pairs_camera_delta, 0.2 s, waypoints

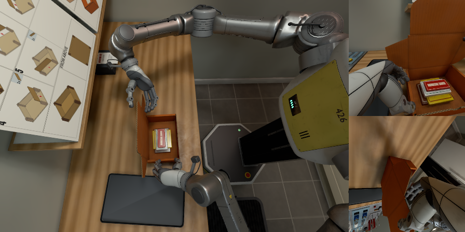R -134 -36 616, 0 97 -25, 69 18 70, 60, tips 12 13 134, 25 89 136, 6 89 136, -11 90 131. L -28 197 689, -7 -20 98, 97 -23 2, 55, tips 13 -16 134, 25 -87 135, 6 -88 135, -11 -88 131. Base. Camera 814, 3 -34 -94

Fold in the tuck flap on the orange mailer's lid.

R: position x=+2 y=+14 z=-6 rotation rx=+0.3 ry=-2.1 rz=+1.3 grip=-1 thumb thumb_x=+0 thumb_y=+0 thumb_z=+0 index index_x=+0 index_y=-1 index_z=+0 middle middle_x=+0 middle_y=-1 middle_z=+0 ring ring_x=+0 ring_y=-1 ring_z=+0 | L: position x=+1 y=+6 z=+11 rotation rx=-0.2 ry=+0.1 rz=-0.1 grip=+2 thumb thumb_x=+0 thumb_y=+2 thumb_z=+0 index index_x=+0 index_y=+0 index_z=+0 middle middle_x=+0 middle_y=+0 middle_z=+0 ring ring_x=+0 ring_y=+0 ring_z=+0 | base forward=+0 left=+0 turn_left=+0.0
